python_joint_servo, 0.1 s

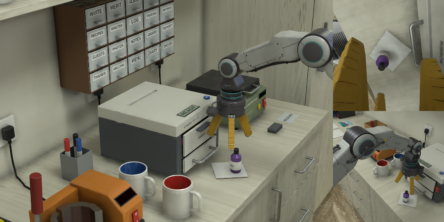R joints 1 51 67 62 89, 595 -6 969, 0 0 -100, 100 0 0, 100. Torso joints 527. Camera -85 1383 1731, 50 -77 -39, -84 -54 -1
arm.servo_j([0.013, 0.898, 1.161, 1.083, 1.555])
arm.gripper.move(0.100)
torso.move(0.527)

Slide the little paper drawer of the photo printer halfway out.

arm.servo_j([0.013, 0.988, 1.119, 1.034, 1.555])
